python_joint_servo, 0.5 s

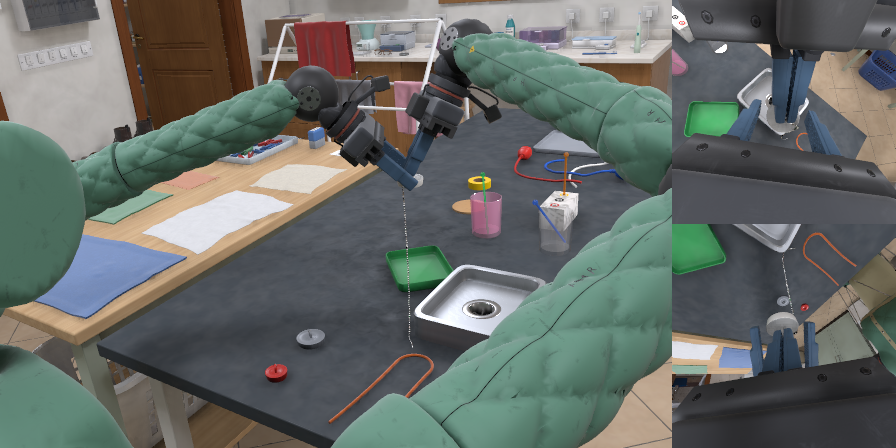R joints 107 34 -91 81 -49 93 -72, 829 -94 305, -29 41 -87, -84 -54 3, 2. L joints 93 30 -74 97 96 -62 -2, 827 -91 292, 24 -66 -71, -94 -34 0, 62. Torso joints 530. Camera -144 -438 646, 82 42 -39, 41 -91 -10
right.servo_j([1.864, 0.595, -1.583, 1.407, -0.850, 1.624, -1.248])
right.gripper.move(0.002)
left.servo_j([1.630, 0.516, -1.291, 1.694, 1.677, -1.083, -0.034])
left.gripper.move(0.062)
torso.move(0.530)

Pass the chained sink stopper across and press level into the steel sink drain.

right.servo_j([1.826, 0.642, -1.622, 1.402, -0.880, 1.601, -1.334])
right.gripper.move(0.000)
left.servo_j([1.629, 0.629, -1.295, 1.818, 1.670, -1.104, 0.033])
left.gripper.move(0.070)
